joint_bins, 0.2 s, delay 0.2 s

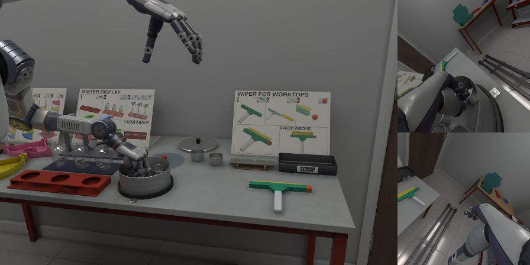R joints 116 -1 -88 71 -101 89 -109, 582 113 508, 0 0 -100, 100 0 0, 96, tips 15 -12 123, 21 106 124, 4 106 125, -13 107 122, -28 104 102. L joints -42 35 21 119 52 -35 -16, 358 391 55, 22 -4 -98, -96 18 -22, 0, tips 15 -37 124, 24 -52 126, 7 -54 125, -10 -42 56, -22 -42 51. Torso joints 768. Base. Camera 788 -594 583, -20 92 -33, 98 20 -4

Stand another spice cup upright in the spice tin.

128 128 128 128 128 128 128 255 128 128 128 128 128 128 128 128 128 128 128 128 128 128 128 128 128 128 128 128 128 128 0 128 128 128 128 128 128 128 127 128 128 127 128 128 128 128 128 128 128 128
